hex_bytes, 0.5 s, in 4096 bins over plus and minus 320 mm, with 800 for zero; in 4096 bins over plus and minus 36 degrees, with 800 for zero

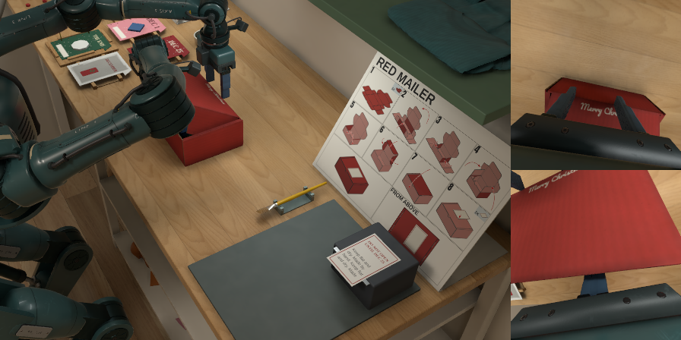R -204 874 1115, 4 97 22, 49 17 -85, 0. L -91 874 1242, 0 100 0, 50 0 -86, 70. Base. Camera 965, 0 68 73, 100 0 0

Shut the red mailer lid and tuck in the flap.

800801806800800800FF57D57F273E7287FC801B9D800800800
